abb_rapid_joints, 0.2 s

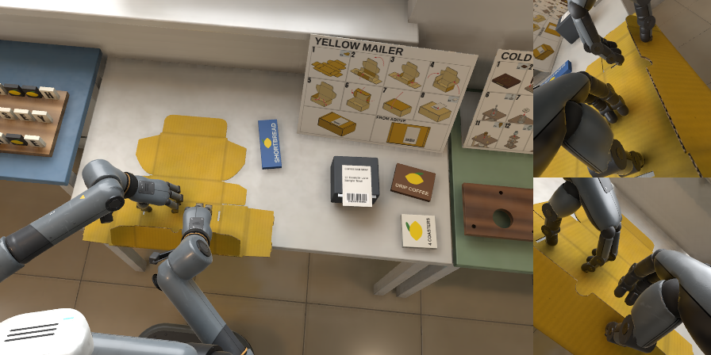R joints -10 11 -46 118 -24 -70 40, 428 -33 53, 7 2 -100, 99 10 7, 33, tips 17 22 123, 26 72 125, 6 72 124, -15 73 121. L joints 23 41 -45 105 66 -59 -36, 484 73 19, 1 0 -100, -18 98 0, 50, tips 17 -13 123, 27 -80 125, 6 -80 124, -16 -80 121. Torso joints 629. Base. Camera 88 -239 1298, 37 3 -93, 10 -99 1
T_ROB_R: MoveAbsJ [-9.9,11.3,-46.1,117.6,-24.0,-70.1,40.5], vmax, fine, tool0;
T_ROB_R: g_MoveTo 33.4;
T_ROB_R: Set_thumb [16.9,22.4,122.9];
T_ROB_R: Set_index [25.9,72.4,124.5];
T_ROB_R: Set_middle [5.6,72.3,124.5];
T_ROB_R: Set_ring [-14.9,73.1,121.2];
T_ROB_L: MoveAbsJ [23.0,41.4,-44.8,105.3,65.8,-58.8,-35.7], vmax, fine, tool0;
T_ROB_L: g_MoveTo 50.5;
T_ROB_L: Set_thumb [17.3,-13.1,123.4];
T_ROB_L: Set_index [26.5,-79.7,124.7];
T_ROB_L: Set_middle [5.6,-80.4,124.4];
T_ROB_L: Set_ring [-15.6,-80.3,121.1];
Set_torso [629.0];
Set_base [0.0,0.0,0.0];

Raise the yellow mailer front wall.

T_ROB_R: MoveAbsJ [-9.4,11.1,-45.8,116.9,-24.1,-70.0,40.7], vmax, fine, tool0;
T_ROB_R: g_MoveTo 18.1;
T_ROB_R: Set_thumb [18.9,27.7,122.2];
T_ROB_R: Set_index [25.8,72.6,124.5];
T_ROB_R: Set_middle [5.6,71.9,124.3];
T_ROB_R: Set_ring [-15.4,73.2,121.2];
T_ROB_L: MoveAbsJ [22.8,40.6,-45.6,103.2,65.9,-58.1,-37.2], vmax, fine, tool0;
T_ROB_L: g_MoveTo 49.3;
T_ROB_L: Set_thumb [14.5,-16.2,123.1];
T_ROB_L: Set_index [26.5,-83.1,125.0];
T_ROB_L: Set_middle [5.6,-81.2,125.1];
T_ROB_L: Set_ring [-16.0,-80.0,121.1];
Set_torso [628.0];
